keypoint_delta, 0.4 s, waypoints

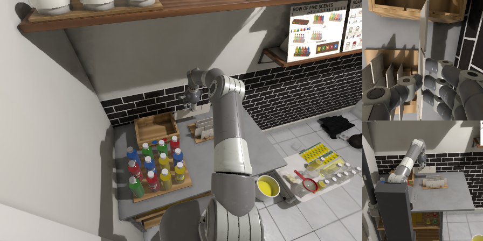R 67 829 825, -4 99 12, -31 -12 94, 0, tips 0 -11 175, 30 9 177, 0 9 177, -30 9 177. Base. Camera 1028, 0 76 65, 100 0 0

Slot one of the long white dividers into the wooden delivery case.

R360474473502500496499498504t500522489i500489495m500489495r500489495 B500500500
